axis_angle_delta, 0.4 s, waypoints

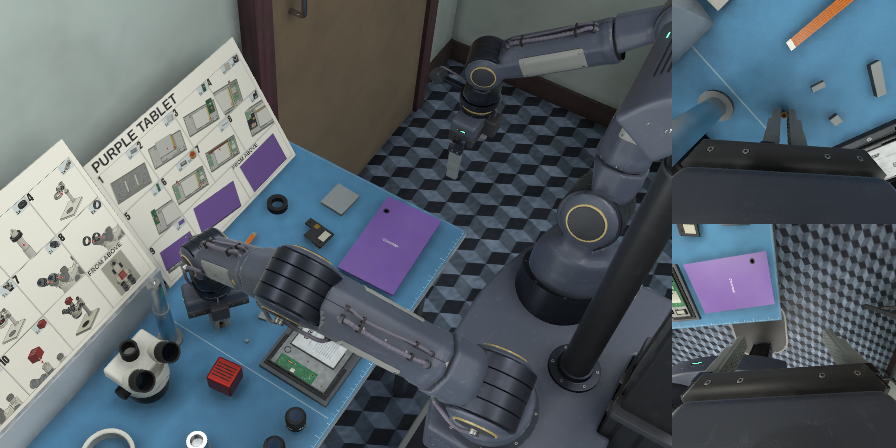R 322 -239 1012, 0 0 -100, 0 -100 0, 110. L 565 232 821, -1 0 -100, -63 -78 1, 9. Base. Camera -15 768 2161, 31 -51 -80, -84 -55 2

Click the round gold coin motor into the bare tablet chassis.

right position: 0.0 0.0 0.0
left position: -1.4 -0.2 2.9; rotation: 0.04 -0.01 1.00 6.0; gripper: 0.8
base: 0.0 0.0 0.0
